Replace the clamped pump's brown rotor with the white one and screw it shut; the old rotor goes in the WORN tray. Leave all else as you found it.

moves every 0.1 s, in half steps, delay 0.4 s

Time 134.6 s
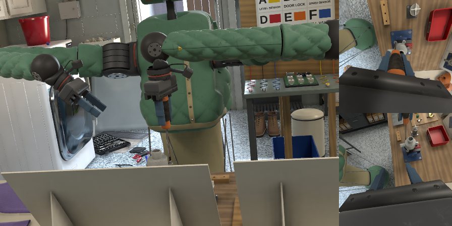C516 R436588592571570491487500401055e307545684 L486595567500600500452500412029e611549574

R506496502499500502527 L606478489500530500500e587512544
R509500497496496505500 L613484487500530500500e589512551
R518504491491490510500 L612486485500532500500e586514554
R529508482482478517500 L609488486500532500500e579520554
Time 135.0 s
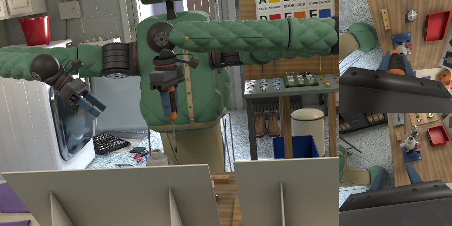C516 R436588592571570491487500401055e307545684 L493587566500600500445500416029e616546576

R539510475475468526500 L611486487501532498500e582516559
R553514466471458533500 L613486487501532498500
R560516464470450537500 L611486487500532500500
R563516461470446537500 L609486488500530500500
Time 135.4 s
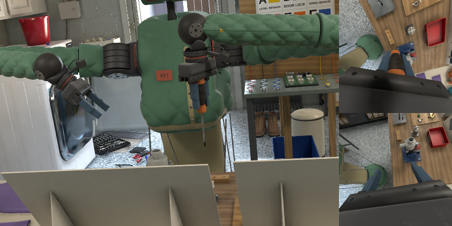C516 R439588590568573491492495400082e308544682 L515585563499600499428499431029e635548587

R561516460471444537500e582442375 L611486489500530500500
R558516462476442536500 L609486488499530497500
R558514462480440538500 L609484488499532497500e555508566
R558516462482438536500 L602486490500530500500
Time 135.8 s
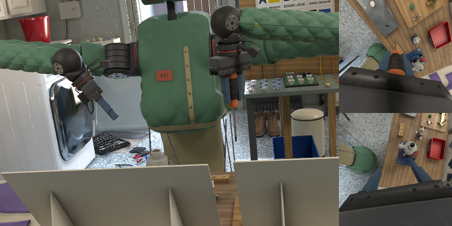C516 R449592583552585494526477406082e316535662 L538582560499600500414499449029e652552601

R558516462487438536500 L592488489500526500500
R558518462491436535500 L571490493500522500500
R554522462494438532500e612478403 L547492496499514497500
R544538468496448526500 L521492498499508497500
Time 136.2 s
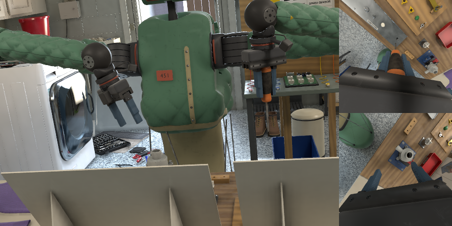C516 R461596574530595496568476430082e333523639 L560580557500600500405500469029e666554616

R533552477498460520500
R516556488500476513500 L497494503
R506542495
R499524502
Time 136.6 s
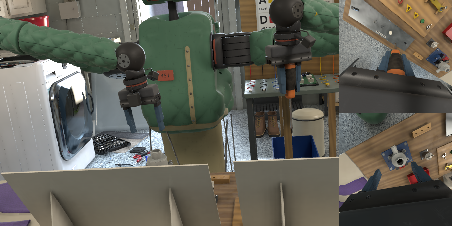C516 R473600566508600500595492469082e354517619 L574579555500600500402500482029e673556626

hold
R499498504
hold
hold
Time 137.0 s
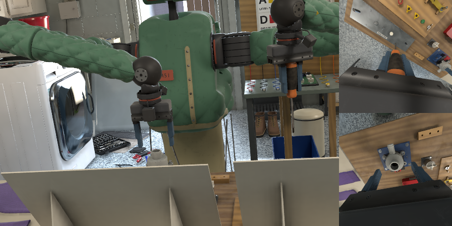C516 R477611563500600501599500483082e364519609 L574579555500600500402500483029e673556626

hold
L495496503
R493498502 L493496502
L493496502
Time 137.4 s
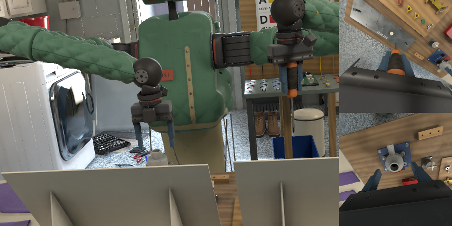C516 R477611563500600500599500483082e365520609 L575579555500600499402500482029e674556627

R495498503
hold
hold
R497514503
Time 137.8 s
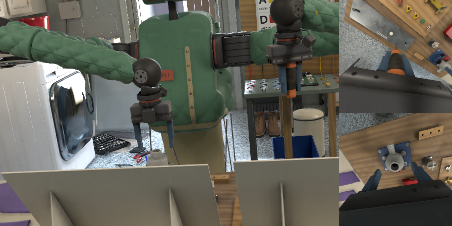C516 R477611563500600500599500483082e364520609 L574579555500600499402500483029e673556626

R497530503
R497544503
R497544503
R497540503e516522482
R499534504
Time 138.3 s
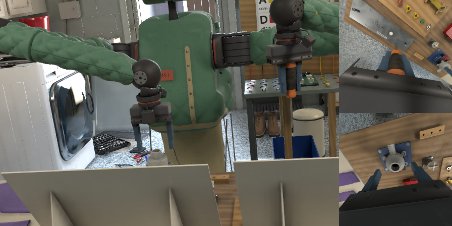C516 R476613563500600500599500483082e364520609 L574579555500600499402500483029e673556626

R499520502
hold
hold
R499496504499500502460
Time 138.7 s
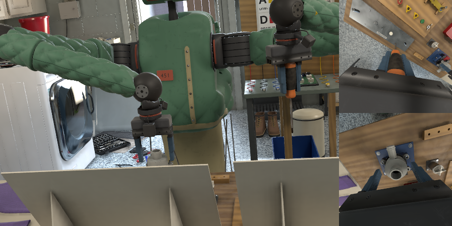C516 R476622563500600500599500483082e364525607 L574579555500600500402500483029e673556626

R499496504499500502460
R499498502500500500460
R497498501498500499474
hold
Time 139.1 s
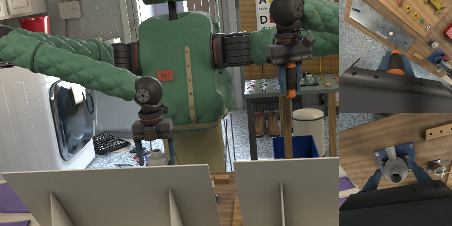C516 R476624563500600500599500483082e365526606 L574579555500600499402500483029e673556626

hold
R499482502
R499466502
R499446504500500500500
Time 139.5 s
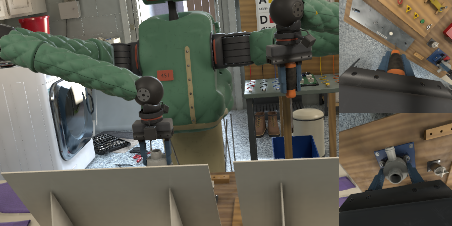C516 R476624563500600499598500483059e365525606 L574579555500600499402500483029e673556626

R492436504
R470430501
R441436500
R410460499e438500550
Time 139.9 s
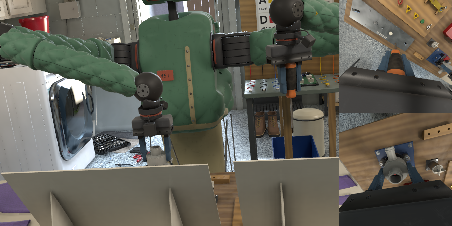C516 R476620563500600499599500483059e365524607 L574579555500600500402500483029e673556626

R392490497e431514552
R386514495e429528551
R392528495e437534545
R415554498e456542528
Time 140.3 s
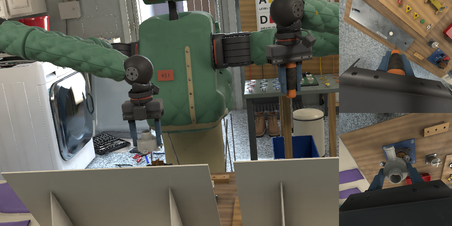C516 R469608563500600499599500483059e359519613 L574579555500600499402500483029e673556626

R439578500e472550508
R468600500e490556486
R487602500e504552474
R495596503e512546470
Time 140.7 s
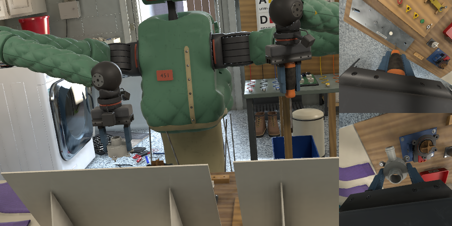C516 R447611562500600500599500483059e344523625 L574579555500600499402500483029e673556626

R499574502
R499548504
R499528504
R497518503
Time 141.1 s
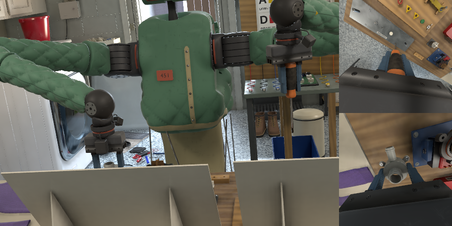C516 R441632562500600500599500483059e340533626 L574579555500600500402500482029e673556626

R497516501
hold
R499502502
hold
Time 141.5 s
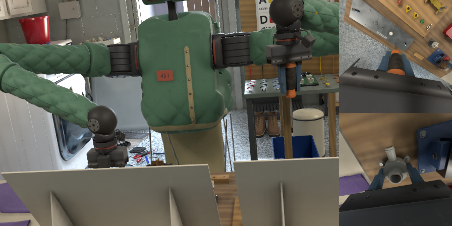C516 R441642562500600500599500483059e341538623 L574579555500600499402500483029e673556626

hold
R499498502501500498523
hold
hold
hold
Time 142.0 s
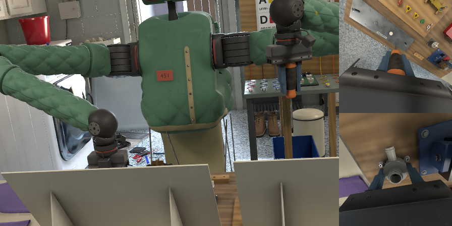C516 R441644562499600500599501483059e341539622 L574579555500600500402500483029e673556626

hold
hold
R497494503
R497482503
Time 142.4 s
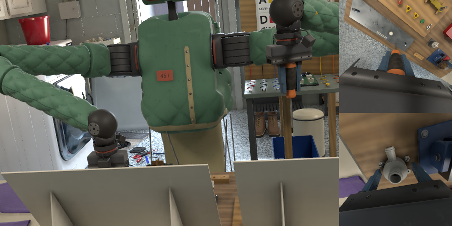C516 R441644562500600500599500483082e341540622 L574579555500600499402500483029e673556626

R499462502
R499436502e503474505
R501414503e503462509
R508402502e506458508
R522402505500500500475e515460500
R549414505e534462479
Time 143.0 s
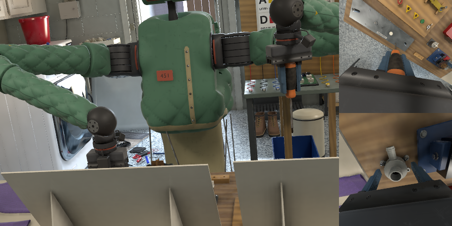C516 R441641562500600500599500483082e340538623 L574579555500600500402500483029e673556626

R573436506e553468458
R592466506e569478440
R599488506e577488434
R601502507e580496433
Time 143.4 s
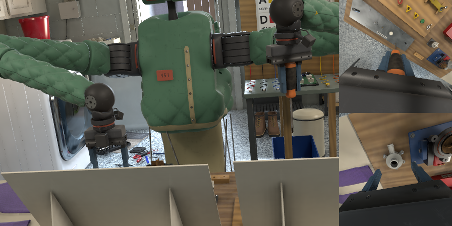C516 R443622562500600500599500483082e340529626 L574579555500600499402500482029e673556626

R588502507
R567502508
R542500507
R520500504
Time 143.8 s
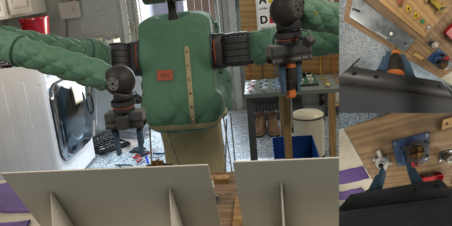C516 R461614563500600500599500483057e352523617 L574579555500600500402500482029e673556626

hold
hold
hold
R499514502
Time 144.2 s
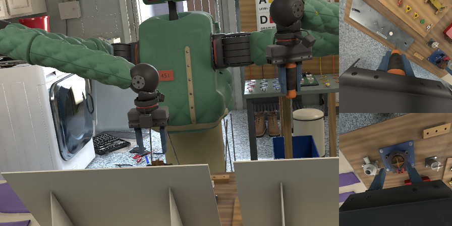C516 R475615563500600500598500483057e363522609 L574579555500600500402500483029e673556626

R499532502
R499542502
R497538501
R497524503
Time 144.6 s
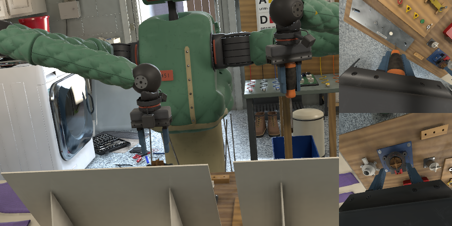C516 R476615563500600500599500483057e364522609 L574579555500600499402500483029e673556626

hold
hold
R499496504500500500465
hold
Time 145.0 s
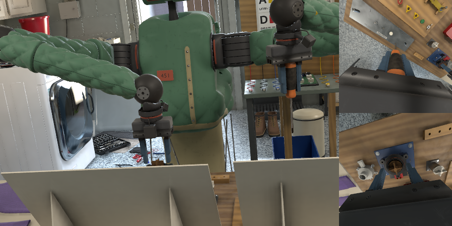C516 R476624563500600500599500483057e365526606 L574579555500600500402500482029e673556626

hold
hold
hold
hold
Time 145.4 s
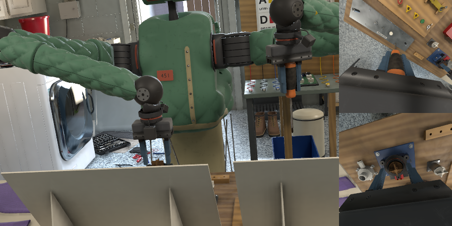C516 R476624563500600500599500483049e365527606 L574579555500600499402500483029e673556626

R499482502e508494496
R499466502e508482501
R499450502e505480504
R498444499
R501432484
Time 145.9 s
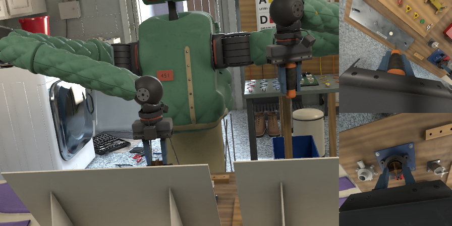C516 R476624563500600500599500483036e365527606 L574579555500600499402500483029e673556626

R506428462
R513452433
R516482409
R520504397e559524454
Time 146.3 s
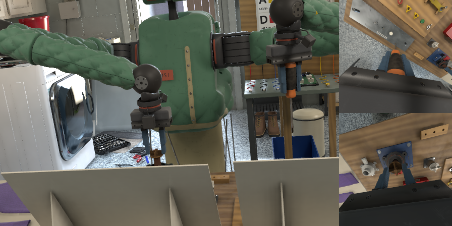C516 R476614563500600500599500483036e364522608 L574579555500600499402500483029e673556626

R519508395e561526454
R519508393e565528453
R519508395
R517512399
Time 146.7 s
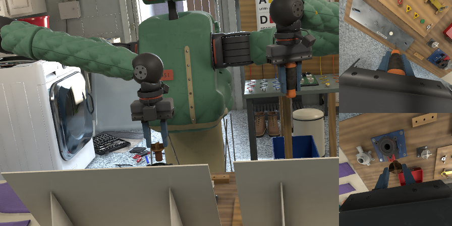C516 R480607545500600501599500483036e372521604 L574579555500600500402500482029e673556626

R517520400
R513542418
R510558442
R503558470
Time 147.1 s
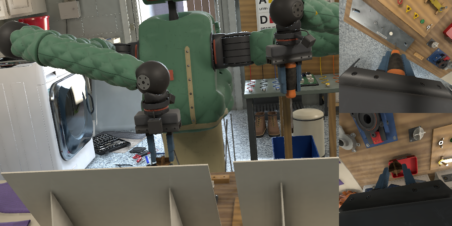C516 R484609525500600501599500483036e380524598 L574579555500600499402500483029e673556626

R499542489
R498520499
hold
hold
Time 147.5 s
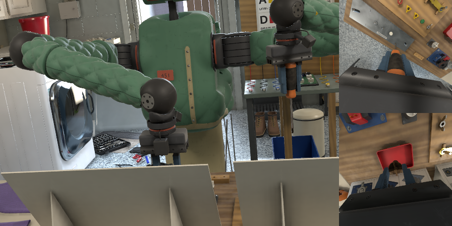C516 R487618510500600501599500483036e391532591 L574579555500600500402500483029e673556626

hold
hold
hold
R499514504
